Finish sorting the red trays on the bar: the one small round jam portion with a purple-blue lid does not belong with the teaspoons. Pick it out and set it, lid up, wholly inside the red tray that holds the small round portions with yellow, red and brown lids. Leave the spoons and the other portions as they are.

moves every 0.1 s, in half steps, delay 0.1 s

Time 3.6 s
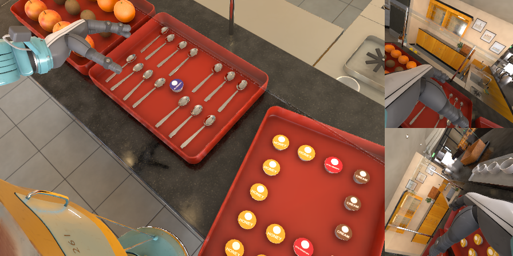C563 R531617243474492596592530527096t515488623i521606624m504606625e479675191 L453608350591542494499486401096t515512623i521394624m504394625e363627365

hold
Lm500502500
Li498500500m500519499
Li496500500m500544485
Li495500500m501554462
Lm502540457
Li498500500m502517470
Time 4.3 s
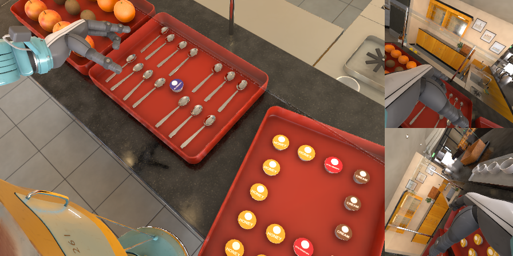C563 R531617243474492596592530527096t515488623i521606624m504606625e479675191 L453608350591542494499486401080t515512623i517394624m504440608e363627365

hold
Lm500501494
Li500501500m500500495
L504512506502502504500t500494501i500506501
L511534513503502512500t500489501i500511501
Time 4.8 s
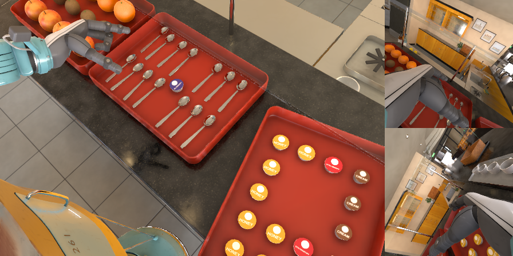C563 R531617243474492596592530527096t515488623i521606624m504606625e479675191 L453608350591542494499487401071t515512623i516396624m506457575e363627365

L519558521505504520500t500488501i500514501
L528576529507506526500t500487500i500514500
L532584534508508530500t500488500i500512500
L532588534508508530500t500489500i500505500e504512496
L532588534510508530500t500494500i500504500e512510495
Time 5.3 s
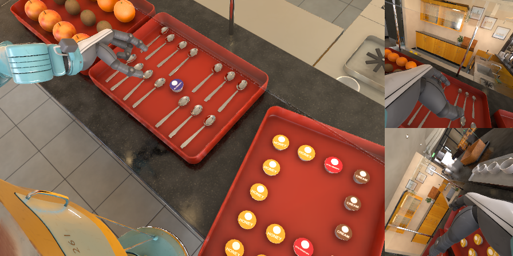C563 R531617243474492596592530527096t515488623i521606624m504606625e479675191 L459627357579561492496491400041t515493624i516416625m506457574e362631363

L532588532510508530500i500504500e518512495
L532590532510508530500t500490499i500513499m500500498e524512495
L530590533510506530500t500499500i500502500m500499500
L528582529507506528500i500496500m500500501
L523572523507506524500m500500501
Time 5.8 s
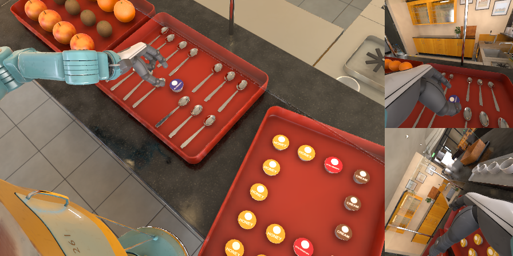C563 R531617243474492596592530527096t515488623i521606624m504606625e480675191 L466652366558581493491498400030t515485624i516424625m506456574e367634362

L517558517507504520500
L511544511505502514500
L506526506502502508500
hold
hold
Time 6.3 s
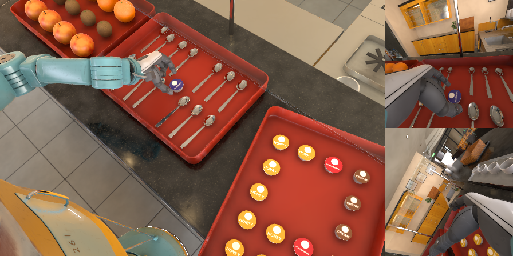C563 R531617243474492596592530527096t515488623i521606624m504606625e480675191 L469665370546589494487500401035t515488624i516419625m506456574e373637361

hold
hold
L507510510500502500500
L513520519498504500500
L511530515
L506532508e500506496
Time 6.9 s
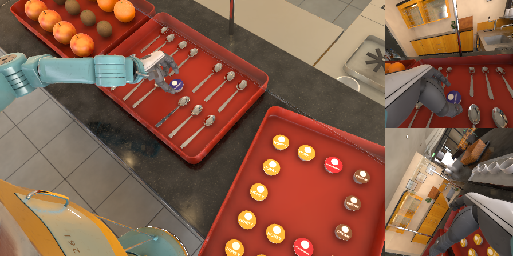C563 R531617243474492596592530527096t515488623i521606624m504606625e480675191 L471667372546589493486499401035t515488624i516419625m506456574e373637360

L502530502e498504498
L500522500t500496500i500503500
L498516500t500490500i500508500
L500508500t500487500i500512500
L500504500t500489500i500512500
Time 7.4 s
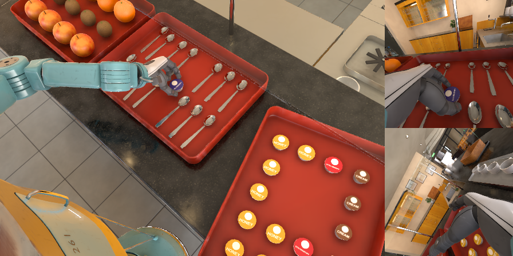C563 R531617243474492596592530527096t515488623i521606624m504606625e479675191 L471674373546589493486499401026t515481624i516424625m506456574e373639360

Lt500500499i500501500
Lt500498499i500503499m500500498
Lt500497499m500500497
L500500500t500493499i500506499m500500497
Lm500500497
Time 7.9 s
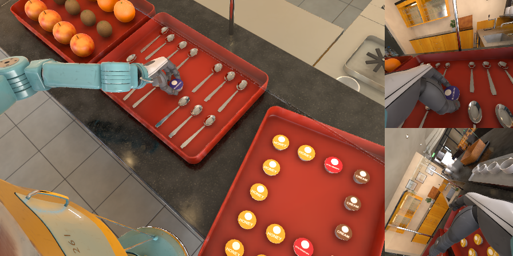C563 R531617243474492596592530527096t515488623i521606624m504606625e479675191 L471674373546589493486499401020t515478624i515429625m506456572e373639359

Lm500500497
Lm500500497
L500498500m500500497
L500488500502500502500i501506499m500500497
L500474500
L504454496m500499498
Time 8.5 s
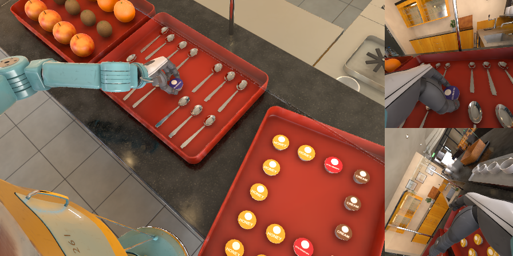C563 R531617243474492596592530527096t515488623i521606624m504606625e479675191 L471673373545589493486500401019t515477624i515429625m506456567e373639360

L506440494
L511442487
L515454483
L511472487
hold
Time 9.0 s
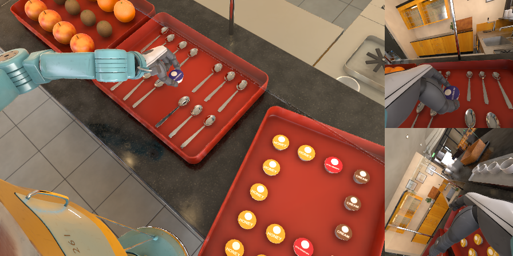C563 R531617243474492596592530527096t515488623i521606624m504606625e479675191 L474660370545589494485500401020t515477624i515429625m506455565e378634361

hold
hold
L515498481500506500500
L534496456500514498500e526496495
L549492435498520498500
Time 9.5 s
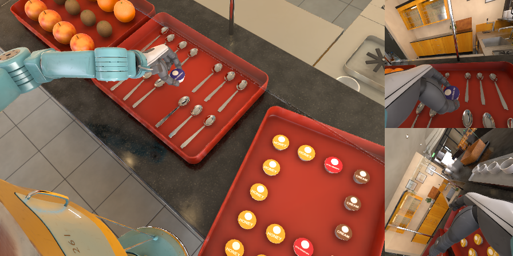C563 R531617243474492596592530527096t515488623i521606624m504606625e479675191 L475658368545589493484500401020t515477624i515429625m506455565e380634360

L556492425498524498500
L560492419498526498500
L560494419498528498500e553498479
L560496419498528498500e553496477
L560496417498526496500e553496473
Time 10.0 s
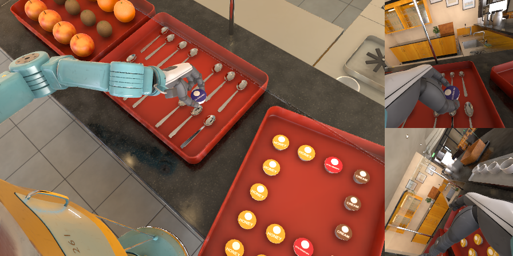C563 R531617243474492596592530527096t515488623i521606624m504606625e479675191 L489657350544588483465499406020t515477624i515429625m506455565e392634356

L560496417498526496500
L560498419500526498500
L562502419500526498500
L562500417498526496500
L560498419498526496500e552490459
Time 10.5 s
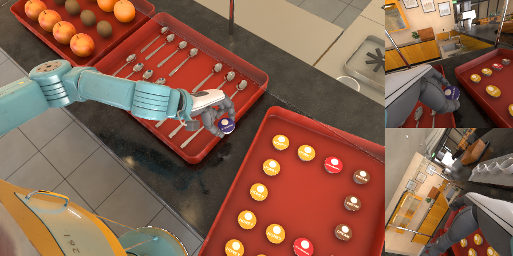C563 R531617243474492596592530527096t515488623i521606624m504606625e479675191 L507656325539587470441499419020t515477624i515429625m506455565e408633347

L560498419498526496500e554480457
L562500417498528498500e552464457
L562502417498528498500e552448457
L560508419498526496500e552444453
L558518423498524496500e549456441
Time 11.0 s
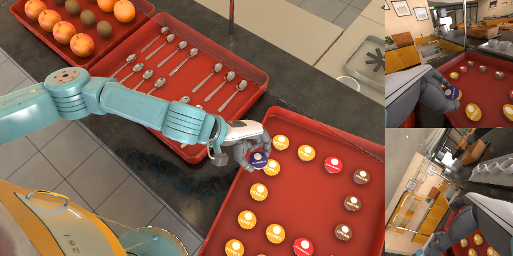C563 R531617243474492596592530527096t515488623i521606624m504606625e479675191 L524656302532586459422499437020t515477624i515429625m506455565e422625336

L555536431498524498500e542488428
L545556442500522498500e534516424
L528564462500514498500
L513556483
L504542496
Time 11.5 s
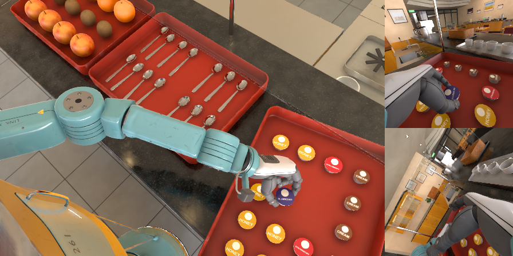C563 R531617243474492596592530527096t515488623i521606624m504606625e480675191 L536667285524585453411500454020t515477624i515429625m506455565e433623318

L500526500
L500516500
L500508502
hold
hold
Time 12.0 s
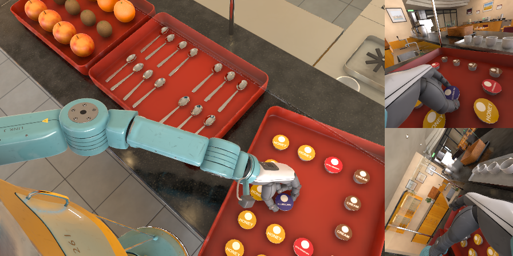C563 R531617243474492596592530527096t515488623i521606624m504606625e480675191 L537674285524585453411500454020t515477624i515429625m506455565e433627315

L500502500
hold
Lt501496499i500504499
Lt500499500i500501500
Lt500501500i500499500
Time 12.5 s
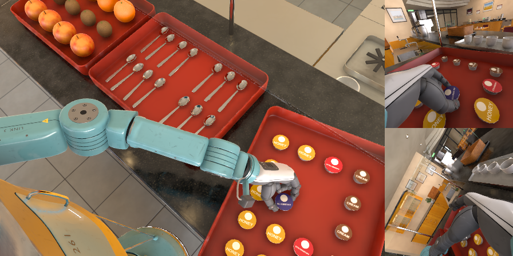C563 R531617243474492596592530527096t515488623i521606624m504606625e480675191 L537674285524585453411500454020t515477624i515429625m506455565e433627315

Lt500501500i500499500
Lt500502500i500498500
Lt500502500i500498500
Lt500506500i500494500m500500501
Lt500506500i500494500m500501505
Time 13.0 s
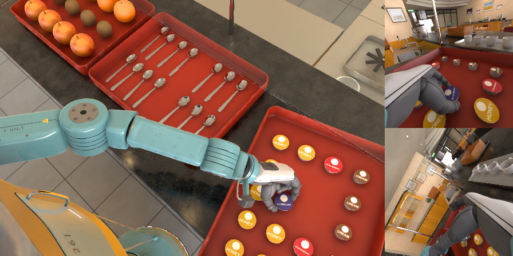C563 R531617243474492596592530527096t515488623i521606624m504606625e480675191 L537674285524585453411500454024t515479624i515427625m506455565e433627315

Lt500505500m500500506
Lm500500506
Lm500501504
Lm500501503
L500498500t500503500i500498500
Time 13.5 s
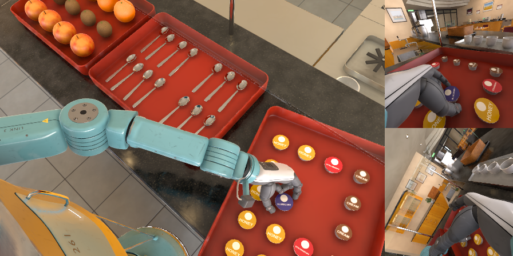C563 R531617243474492596592530527096t515488623i521606624m504606625e480675191 L537674285524585453411500454032t515486624i515421625m506456573e433627315

L500488500i500497500m500500501
L498472500
L496448500t500507500i500493500
L490424501t500512500i500488500
L474412501t500516500i500484500e487450551
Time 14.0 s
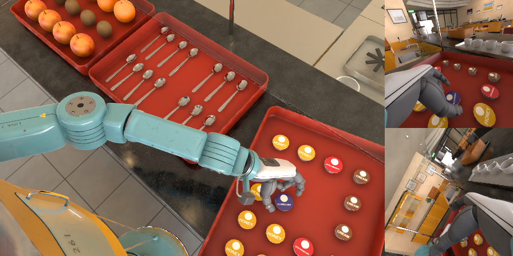C563 R531617243474492596592530527096t515488623i521606624m504606625e480675191 L536666285525585453411500454041t514491624i515415625m506457574e433624317

L456414502t501514500i500484499e479438565
L440432503t501513499i501488499e470446570
L432450504
L442470503
L460486502i500499500
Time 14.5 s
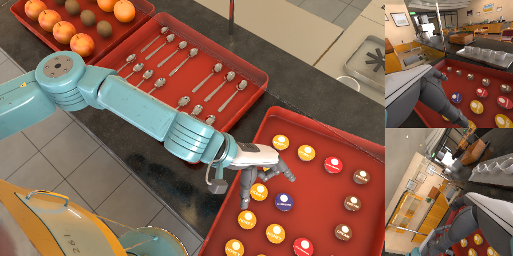C563 R531617243474492596592530527096t515488623i521606624m504606625e479675191 L523647285525585453411501454070t515511623i516396624m506457574e427612333

L480496499
hold
L500500500
hold
hold
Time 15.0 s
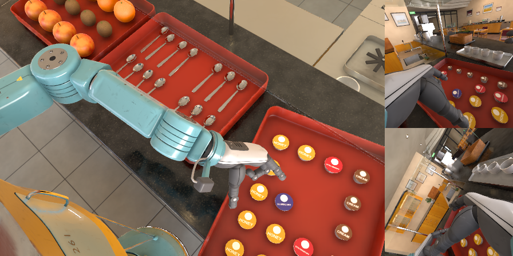C563 R531617243474492596592530527096t515488623i521606624m504606625e479675191 L519646285524585453411500454072t515512623i516394624m506457574e424611337

hold
hold
hold
hold
hold
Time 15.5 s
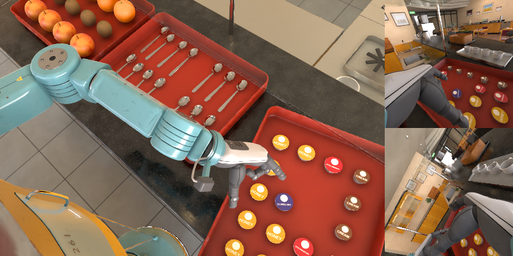C563 R531617243474492596592530527096t515488623i521606624m504606625e479675191 L519646286524585453411500454072t515512623i516394624m506457574e424611337

hold
hold
hold
hold
hold
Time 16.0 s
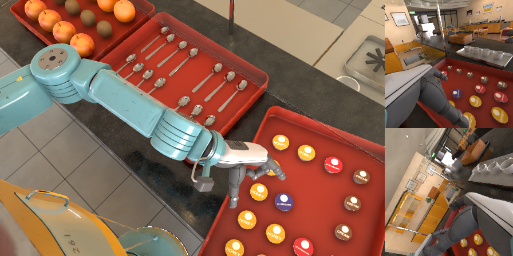C563 R531617243474492596592530527096t515488623i521606624m504606625e479675191 L519646286524585453411500454072t515512623i516394624m506457574e424611337

done
